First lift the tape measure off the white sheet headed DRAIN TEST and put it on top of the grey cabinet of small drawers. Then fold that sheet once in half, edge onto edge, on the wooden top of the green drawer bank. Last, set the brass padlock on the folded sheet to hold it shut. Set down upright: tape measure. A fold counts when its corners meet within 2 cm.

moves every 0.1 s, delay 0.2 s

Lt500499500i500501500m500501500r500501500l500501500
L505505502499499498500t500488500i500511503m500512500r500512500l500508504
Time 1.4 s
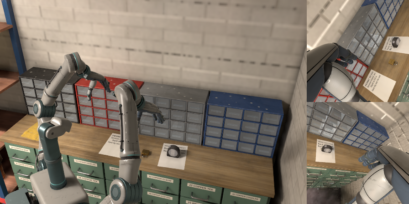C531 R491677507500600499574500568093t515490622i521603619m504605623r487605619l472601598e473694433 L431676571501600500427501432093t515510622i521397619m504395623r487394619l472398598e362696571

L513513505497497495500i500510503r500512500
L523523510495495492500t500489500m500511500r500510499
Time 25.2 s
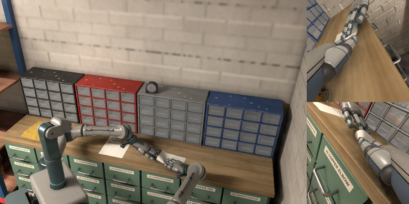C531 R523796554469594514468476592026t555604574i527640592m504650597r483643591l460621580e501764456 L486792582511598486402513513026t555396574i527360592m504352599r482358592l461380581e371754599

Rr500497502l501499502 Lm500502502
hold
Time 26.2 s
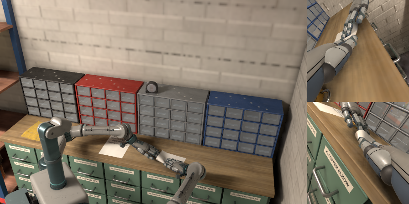C531 R523796554469594514468476592026t555604574i527640592m504650597r482642592l461620581e501764456 L484791583510599486401512512025t555396574i527360592m504353599r482358592l461380581e368754599

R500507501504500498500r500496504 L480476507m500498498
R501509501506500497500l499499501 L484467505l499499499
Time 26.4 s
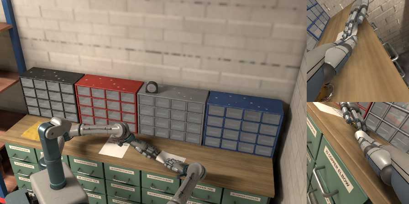C531 R523796554469594515468475591026t555604574i527640592m504650597r482642592l461620581e501764456 L480789584510599486401512512026t555396574i527360592m504352598r482358592l461380582e364753598

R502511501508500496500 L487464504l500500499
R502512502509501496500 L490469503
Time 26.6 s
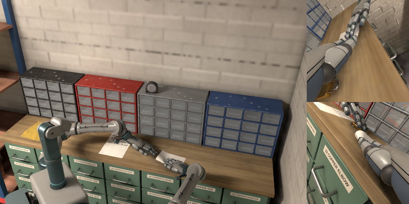C531 R523797555471594519467471590026t555604574i527640592m504650597r482642592l460620581e501766454 L475783586510598486401512512026t555396574i527360592m504351597r482358592l461380582e361751598

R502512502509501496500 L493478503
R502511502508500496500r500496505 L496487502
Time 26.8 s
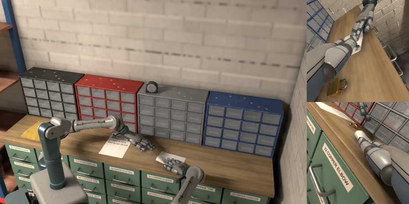C531 R523799555474593526466466588026t555604574i527640592m504650597r482642592l460620581e501769451 L473775586510598486401512512026t555396574i527360592m504351597r482358592l460380581e359749598

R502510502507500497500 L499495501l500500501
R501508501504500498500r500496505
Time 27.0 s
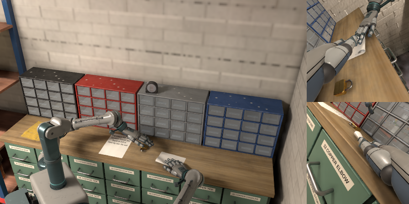C531 R524801556477591533466460585026t555604574i527640592m504650597r482642592l460620581e500771449 L471771587510599486401512512026t555396574i527360592m504351597r482358592l461380581e359748598

R501505501501500499500
Rt499500500
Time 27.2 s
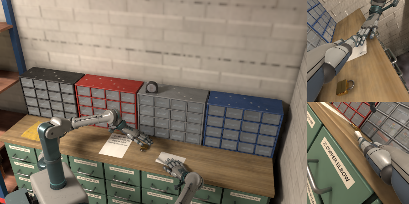C531 R524802557479590538465456583027t555604574i527640592m504650596r482642592l460620581e500773448 L471770587510599486401512512026t555396574i527360592m504351597r482358592l461380581e359748597

Ll499499499
Rt500500501 Ll500500499
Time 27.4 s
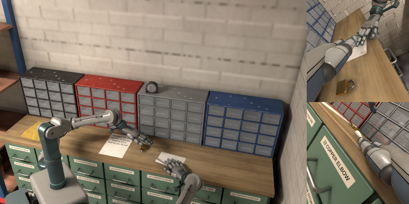C531 R524802557480590540464456582026t555604574i527640592m504650596r482641593l460620581e500773448 L471770587510599486401512512026t555396574i527360592m504351597r482358592l461380582e359748598

Rt502500501
Rt500500501
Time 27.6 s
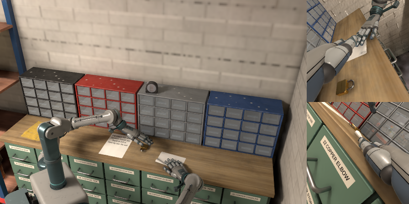C531 R524802557480590540464456582026t555604574i527640592m504650596r482641593l460620581e500773448 L471770587510599486401512512026t555396574i527360592m504351597r482358592l460380581e359748598

Rt500500501 L502501501
Rt499500500 Ll500500501
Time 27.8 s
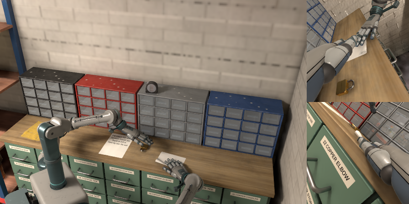C531 R524802557480590540464456582027t556604574i527640592m504650596r482641593l460620581e500773448 L471770587510599486401512512026t555396574i527360592m504351597r482358592l461380581e359748598

Rt498501500l501500501
Rt497501500r500496504 Ll499500500
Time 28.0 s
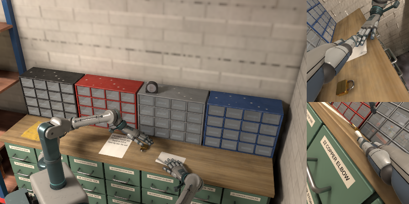C531 R524802557480590540464456582027t557603574i527640592m504650596r482641593l460620581e500773448 L471770587510599486401512512026t555396574i527360592m504351597r482358592l461380581e359748598

Rt495502500
Rt499500500 Lt501500500i500500501l500500499
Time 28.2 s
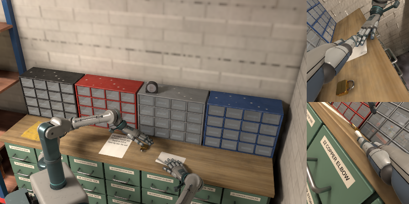C531 R524802557480590540464456582026t555604574i527640592m504650596r482641593l460620581e500773448 L471770587510599486401512512026t555396574i527360592m504351597r482358592l460380582e359748598

Rt502499500 Lt513510505i499505506m500502503
Rt503499500r500496505 Lt523535522i497516516m500513513r501506507l501501502
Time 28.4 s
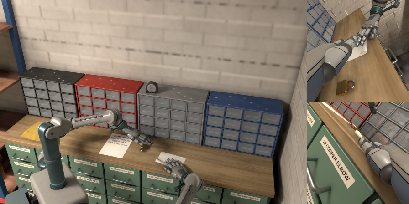C531 R524802557480590540464456582025t553605574i527640592m504650596r482641592l461620581e500773448 L471771587510599486401512512026t555396574i527360592m504351597r482358592l460380581e359748598

Rt503499500 Lt511563538i496524520m500529521r503517516l504506508
Rl500499500 Lt475583543i496530520m500532519r504527522l507511512
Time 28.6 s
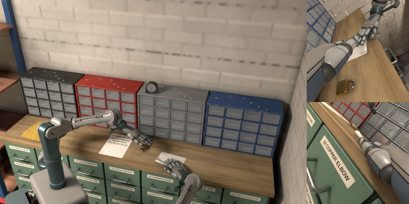C531 R524802557480590539464456582026t555604574i527640592m504650596r482641592l461620581e500773448 L471770587510599486401512512033t569408582i525366600m504355602r483359594l460380581e359748598

Lt444577527m500524511r504527518l508512512
Lt447550509m500518505r502517510l507512509
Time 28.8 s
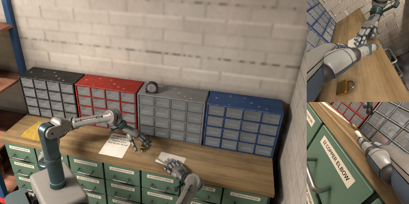C531 R524802557480590540464456582026t556604574i527640592m504650596r483641593l461620581e500773448 L471770587510599486401512512062t569458614i522385614m504377617r485374608l464386589e359748598

Rl499500500 Lt469525498r501510505
Rt501499501 Lt488512497r500505502l502504503
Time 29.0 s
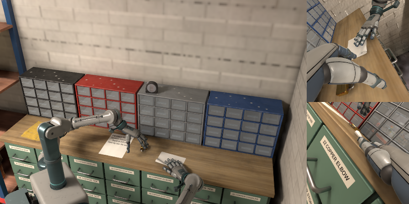C531 R524802557480590540464456582026t556604574i527640592m504650596r483641593l461620581e500773448 L471770587510599486401512512092t527499625i521395619m504389621r487389617l470394595e359748598

R500501499l500500499 L501500502t496498498i500507502m500509501r500511501l501506504
R500492499l500499499 L506500508502503501500t498490499i500511503m500514501r500513501l501509505
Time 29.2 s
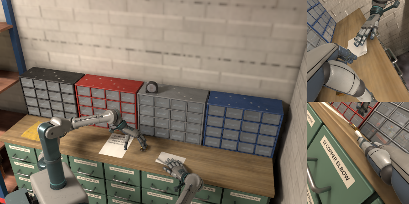C531 R524802557480590540464456582027t556604574i527640592m504650596r483641593l460620581e500773448 L471770587510599486401512512093t517508623i521396619m504395622r487393619l471398598e359748598

R501481497t500500501r500496504l500500499 L512499514503505502500m500513500r500512500e519500503
R502471487499499501500t499501500r500499500l500499500 L518498522505508503500t500490500i500507502m500511500r500511500l501509504e531501504
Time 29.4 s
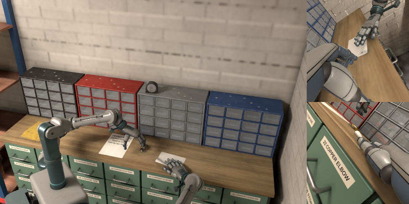C531 R524801557480590539464456583027t557603575i527640592m504650597r482639595l460620581e500772448 L472770588509599487402511514086t515503622i521403621m504402623r487402620l471403601e361748598

R504468474498497501500r500503497l500500501e504489484 L522497527507510504500t500497500i500508502m500504500r500504500l501504502
R506473463497497501500r500504496 L522497527507509504500t500497500m499503500r500504500l501504501
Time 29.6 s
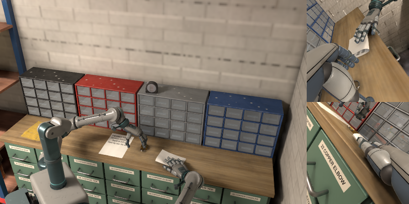C531 R524795554479590538464457583027t557603575i527640592m504650597r482638597l460620581e501769445 L476770593506599490402508520074t515497622i521407622m505410623r487409620l472408603e367748599

R507480457497496501500 L520497524506508504500l500502501
R507481454497496502500 L515497519505507503500t500498500
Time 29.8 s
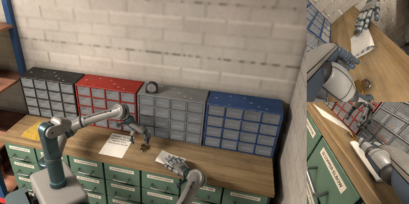C531 R526789546478591536462458583026t555604575i527640592m504650597r482641594l460620581e502768440 L481769600502600495404504527068t515495622i521413623m504412623r487411620l472411604e376748599

R507482455497496502500r500501499 L510499512504505501500t500500499i500498500
R506483457497495501500e499492479 L504499506502502500500t500493500i500503500m500503500
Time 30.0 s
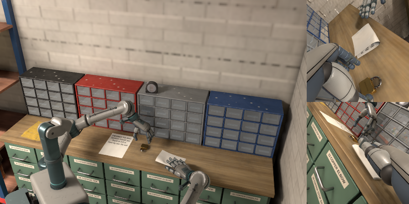C531 R527785536476591533460459582026t555604575i527640592m504650597r482642593l460620582e502765434 L484769604499600498406500533066t515494622i521414623m504413623r487412620l472412605e382746598

R505485461497496501500r500501499e499494483 L501499502t500499500i500499500m501500500
R504489471497497501500 Lt501492500i499503501m500503500
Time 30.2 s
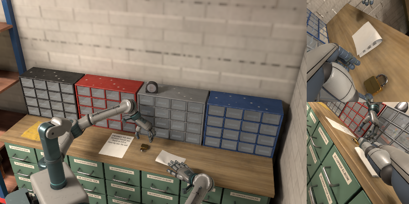C531 R528781527475592531458461582026t555604575i527640592m504650597r482642592l460620582e502763429 L486768605499600500406499535064t515492622i521414623m504413623r487412620l472412605e384746598

R503493481 Lt500501500i500499500m500499500
R502496491499499501500
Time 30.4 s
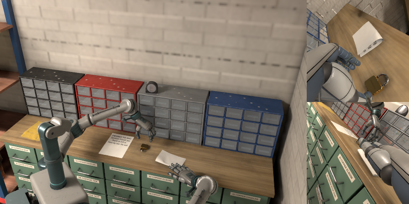C531 R529778520474592528456462582026t555604575i527640592m504650597r482642592l460620582e501762425 L486768605499600500406499535061t515490622i521414623m504414623r487413620l472412605e384746598

hold
hold
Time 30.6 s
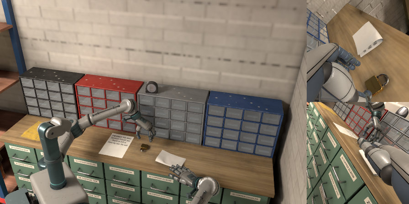C531 R530777517473592528456463582026t555604575i527640592m504650597r482642592l460620582e501761424 L486768606499600500406499535061t515490622i521414623m504414623r487413620l472412605e384746598

hold
hold
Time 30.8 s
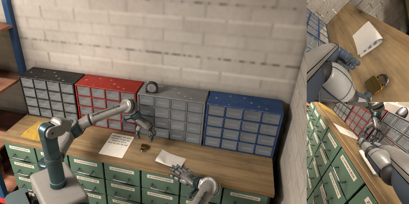C531 R529777517472592527456463582026t555604575i527640592m504650597r482642592l460620582e501761424 L486768606499600500406500534063t515491622i521414623m504413623r487413620l472412605e384746598

hold
hold
L499500500
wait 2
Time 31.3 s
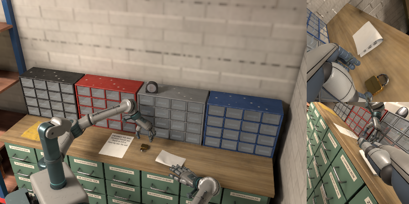C531 R529777517472592527456463582026t555604575i527640592m504650597r482642592l460620582e501761425 L486768606499600500406500534063t515491622i521414623m504413623r487413620l472412605e384746598

L500501500t500499500i500498500m500501500l500501500
L500509500t500497500i500499500r500503500l500502501
